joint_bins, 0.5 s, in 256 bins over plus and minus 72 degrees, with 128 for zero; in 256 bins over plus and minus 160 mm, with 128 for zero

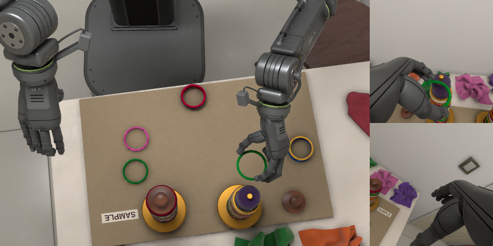R joints 132 28 -115 96 -88 67 -113, 563 -80 469, 0 0 -100, 100 0 0, 81, tips 13 -10 103, 18 89 104, 3 90 105, -11 90 102, -24 88 86. L joints 28 49 -25 108 33 -59 80, 602 270 255, 39 -49 -78, -83 -55 -6, 56, tips 13 -5 104, 20 -70 105, 5 -77 105, -8 -35 50, -18 -34 45. Torso joints 798. Camera 802 122 1370, -25 1 -97, 2 100 1

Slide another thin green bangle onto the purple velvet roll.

128 128 128 128 128 128 128 255 128 128 128 128 128 128 128 128 128 128 128 128 128 128 128 141 115 123 106 124 132 121 129 128 128 128 128 128 128 128 128 128 128 128 128 128 128 128 128
